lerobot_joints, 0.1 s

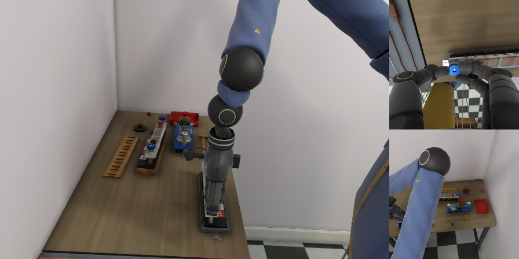R joints 125 1 -119 126 -48 14 -80, 494 124 83, 0 -1 -100, 36 -93 1, 13, tips 0 -21 158, 15 16 160, -15 13 160. Torso joints 590. Base. Camera 265 726 611, 40 -80 -45, -87 -48 8
{"j1.pos": 125.4, "j2.pos": 1.0, "j3.pos": -118.8, "j4.pos": 125.6, "j5.pos": -48.4, "j6.pos": 14.3, "j7.pos": -80.5, "grip.pos": 8, "thumb_x.pos": 0.0, "thumb_y.pos": -20.7, "thumb_z.pos": 158.3, "index_x.pos": 15.2, "index_y.pos": 15.8, "index_z.pos": 160.5, "middle_x.pos": -15.2, "middle_y.pos": 13.2, "middle_z.pos": 159.6, "t1.pos": 590.5, "forward.pos": 0.0, "left.pos": 0.0, "turn_left.pos": 0.0}

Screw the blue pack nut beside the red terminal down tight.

{"j1.pos": 123.8, "j2.pos": 1.7, "j3.pos": -117.5, "j4.pos": 125.2, "j5.pos": -50.5, "j6.pos": 14.1, "j7.pos": -57.6, "grip.pos": 0, "thumb_x.pos": 0.0, "thumb_y.pos": -13.8, "thumb_z.pos": 155.2, "index_x.pos": 15.2, "index_y.pos": 8.0, "index_z.pos": 156.3, "middle_x.pos": -15.2, "middle_y.pos": 9.0, "middle_z.pos": 157.7, "t1.pos": 591.5, "forward.pos": 0.0, "left.pos": 0.0, "turn_left.pos": 0.0}
